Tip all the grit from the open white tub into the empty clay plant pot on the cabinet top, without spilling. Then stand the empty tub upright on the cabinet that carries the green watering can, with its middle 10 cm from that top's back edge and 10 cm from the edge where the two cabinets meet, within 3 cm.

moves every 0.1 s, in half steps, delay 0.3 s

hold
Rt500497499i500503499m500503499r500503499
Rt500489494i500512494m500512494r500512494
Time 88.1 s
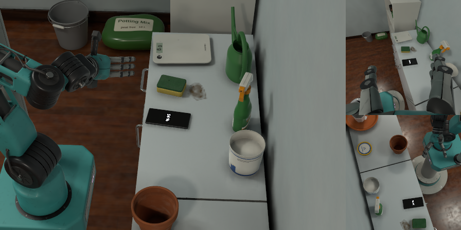C547 R460761545532556576594489468106t500436622i519562623m500562623r481562623

Rt500479485i500522486m500522486r500522486
Rt500475480i500525482m500525482r500525482
Rt500478481i500521483m500521483r500521483
Ri500513488m500513488r500513488
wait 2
Rt500499499i500501499m500501499r500501499
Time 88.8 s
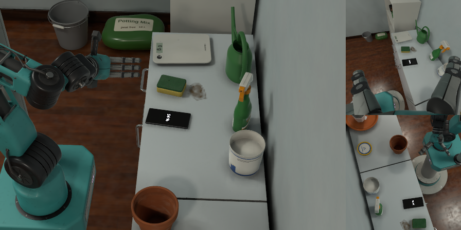C547 R460761545532556576594489468106t500411604i519590605m500590605r481590605

R504504500496498497500t500504504i500497504m500497504r500497504
R511510499493494495500t500507507i500493507m500493507r500493507
R521520497488490488500t500510509i500489509m500489509r500489509
R531530494483486484500t500508507i500488509m500488509r500488509
R537536494480482481500t500506505i500490507m500490507r500490507
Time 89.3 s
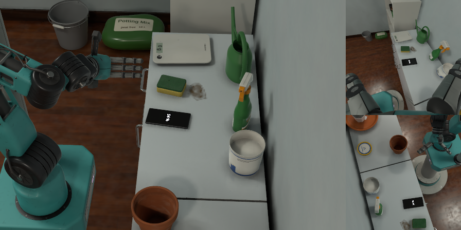C547 R461762545532557576595486471106t500410603i519590604m500590604r481590604

R539536494476482478500t500504503i500496502m500496502r500496502
R541538494475482476500t500504503i500497502m500497502r500497502
R539538494475480476500t500498498i500498501m500498501r500498501
R540538492476480478500t500506504i500493504m500493504r500493504
R539538493476482478500t500501501i500499501m500499501r500499501
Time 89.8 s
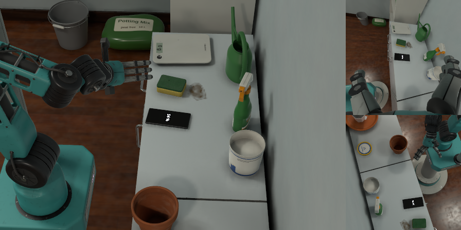C547 R470771543532565569593465490106t500419610i519578613m500578613r481578613

R539540494476482478500t500502502i500499501m500499501r500499501
R539538494475482476500t500509506i500496502m500496502r500496502
R541538494475482476500t500501501i500501499m500501499r500501499
R539538494476480478500
R539540494476480478500
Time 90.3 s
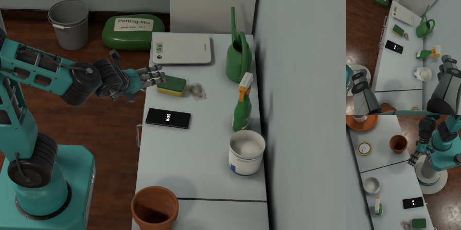C547 R481782541534572560584448516106t500422613i519575616m500575616r481575616

R539538493475482476500
R539538493475482476500
R539538493476480478500
R539540493476480478500
R539540494476482478500
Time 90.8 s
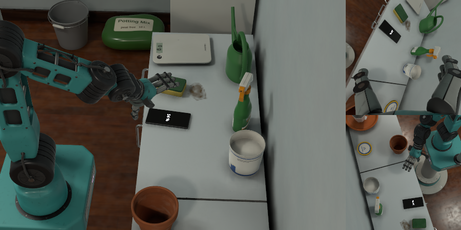C547 R492792539540577550566438542106t500423613i519576614m500576614r481576614

R539540494475482476500
R539538493475482476500
R539538493476480478500
R539540493476480478500
R539540494476482478500
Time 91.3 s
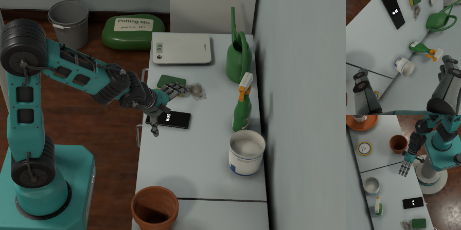C547 R502802537548578541543439566106t500423613i519576614m500576614r481576614

R539540494476482478500
R539540493476480478500
R539540493475480476500
R539540493475482476500
R539540493478482477500
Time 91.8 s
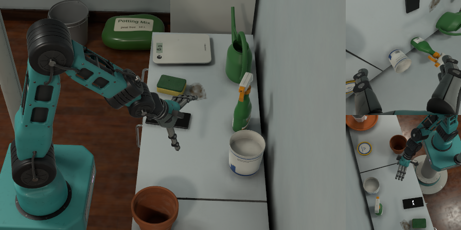C547 R513813535557575533518449584106t500423613i519576614m500576614r481576614

R538540491478480477500
R539540493476480478500
R539540493475482476500
R539542493475482476500
R539542493476480478500
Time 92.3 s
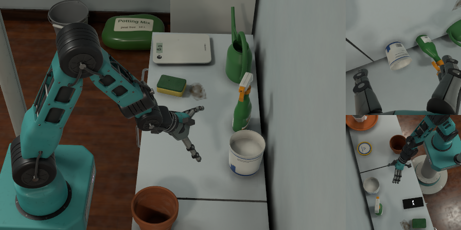C547 R524823533566569529493467594106t500423613i519576614m500576614r481576614

R539540493476480478500
R534536493479482479500
R528530493482486482500
R522522494488490488500
R514514498492494493500
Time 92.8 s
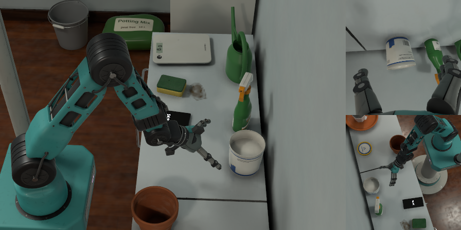C547 R534834531575561527472492596106t500423613i519576614m500576614r481576614

hold
hold
hold
R511508504
R523516507
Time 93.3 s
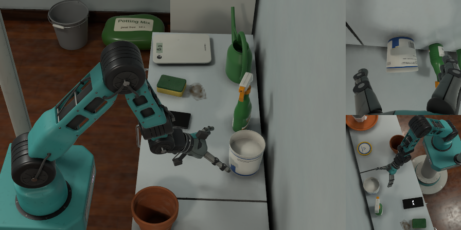C547 R537837531577557527467500594106t500423613i519576614m500576614r481576614

R538528511
R551536513
R557542517
R555540518
R545534516
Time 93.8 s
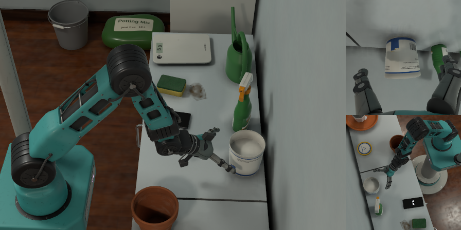C547 R545842533577557527467500594106t500423613i519576614m500576614r481576614

R537528513
R527518509
R516512506
hold
hold
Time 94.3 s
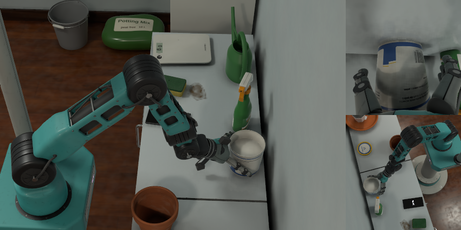C547 R556850537577557527467500594106t500423613i519576614m500576614r481576614

R500500500
Rt500503502i500498502m500498502r500498502
Rt500507504i500495504m500495504r500494504
Rt500510506i500491506m500491506r500491506
Rt500511507i500489507m500489507r500489507
Rt500509506i500488506m500488506r500489506
Rt500496498i500488504m500488504r500489504
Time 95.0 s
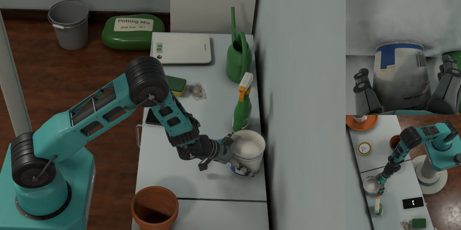C547 R557851537577557527467500594106t500426615i519574616m500574616r481573617

Ri500488502m500488502r500498501
Ri500490501m500490501r500504499
Ri500490500m500490500
Ri500490500m500490500r500503499
Ri500490499m500490499
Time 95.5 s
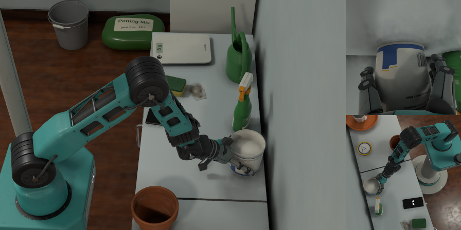C547 R557851537577557527467500594106t500429617i519556624m500556624r481562623

Rt500517508i500499501m500497501r500492503
Rt500529511i500495502m500494502r500486505
Rt500537511i500490502m500489502r500482506
Rt500528507i500487501m500483501r500486504
Rt500527505i500481500m500476500r500489502
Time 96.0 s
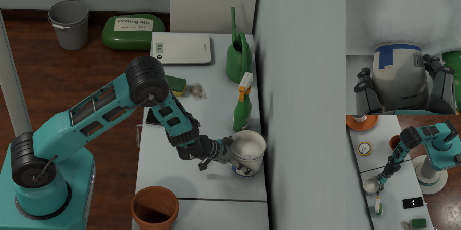C547 R557851537577557527467500594102t500431619i519547624m500548623r481563623

hold
Rt500526505i500481500m500476500
Rt500526505m500476500r500493502
R500496500
R500486500t500525505i500481500m500475500
R500466500
R499440498499502498500
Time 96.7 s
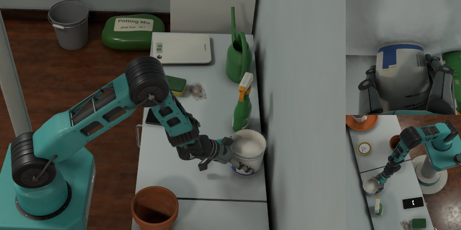C547 R557851537577558527467500594095t500440623i519547624m500550624r481554625

R492426497499512498500
R480426496500526500500t500523505r500492502
R472436493500536500500t500531504i500485500m500483500r500489501
R470448488500540500500
R468460489500542500500
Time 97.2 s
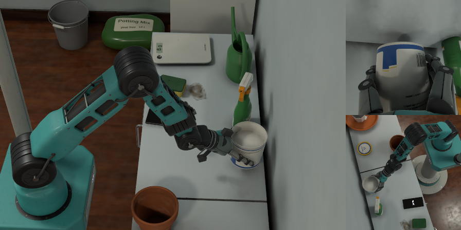C547 R555837536579558520476500597095t500440623i519547624m500550624r481554626

R465466488499542503500t500531503i500483500m500480500r500487502
R461470488500542504500
R458474487502542504500
R455478488503540505500t500531502i500481501r500486502
R451480486503540507500
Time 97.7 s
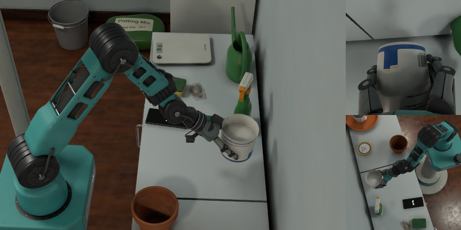C547 R546827532580560491512499599094t500442623i519549623m500551623r481554625

R448482483504540509500
R443484483506538508500
R439486483506538508500
R434488483506540508500
R431488482508540507500t500532502i500481500m500479501r500486502
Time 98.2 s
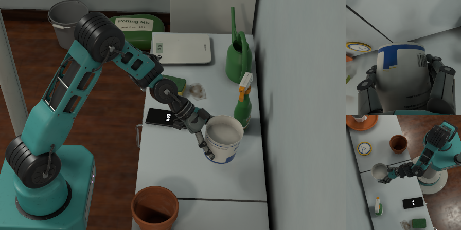C547 R533823528568566468546497589094t500442623i519549623m500551623r481554624

R428490479511538508500
R424490476511538508500
R421492478512536506500
R419494479512536506500
R416494478512538506500
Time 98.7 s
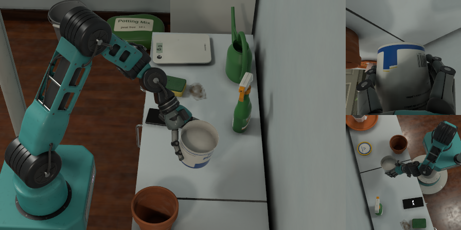C547 R514821522548574453574494567094t500442622i519548623m500551623r481553624

R419494479513536505500
R426496480512532503500
R444498485508526503500t500533502i500481500m500478500r500485502
R462500489505516502500
R478498495504508503500
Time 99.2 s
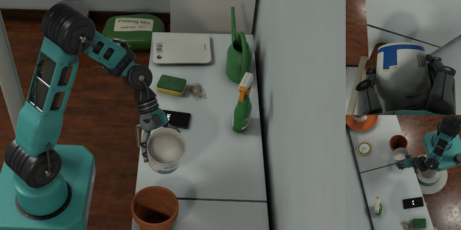C547 R493820516530581450591491539094t500442622i519548623m500551623r481553624

hold
R501498502500502500500
R501498502
hold
hold
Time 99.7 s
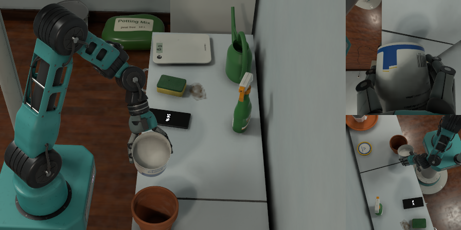C547 R487821514525583449595491531094t500442622i519548623m500550623r481553624

hold
hold
hold
hold
hold
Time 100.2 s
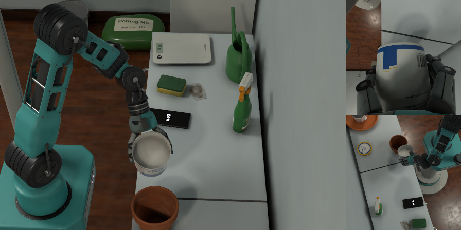C547 R487821515525583449595491531094t500442622i519548623m500550623r481553624

hold
hold
hold
hold
hold
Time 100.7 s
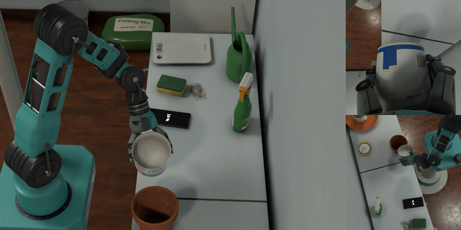C547 R487821515525583449595491531094t500442622i519548623m500550623r481553624

hold
hold
hold
hold
hold
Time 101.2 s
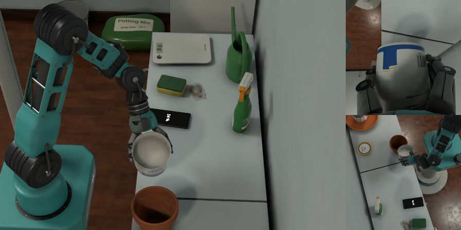C547 R487821515525583449595491531094t500442622i519548623m500550623r481553624

hold
hold
hold
hold
hold
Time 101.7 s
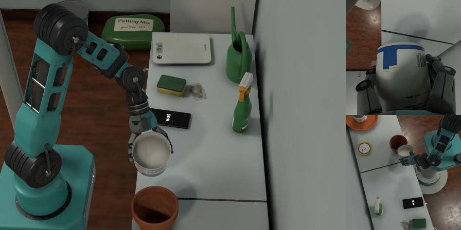C547 R487821515525583449595491531094t500442622i519548623m500550623r481553624

hold
hold
hold
hold
hold
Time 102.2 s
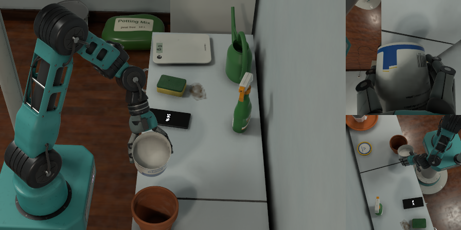C547 R487821515525583449595491531094t500442622i519548623m500550623r481553624

hold
hold
hold
hold
hold
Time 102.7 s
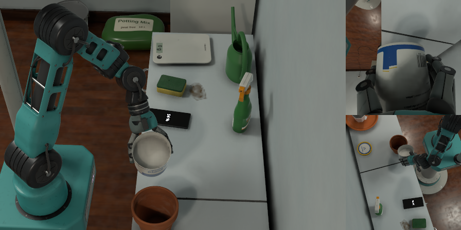C547 R487821515525583449595491531094t500442622i519548623m500550623r481553624

hold
hold
hold
hold
hold
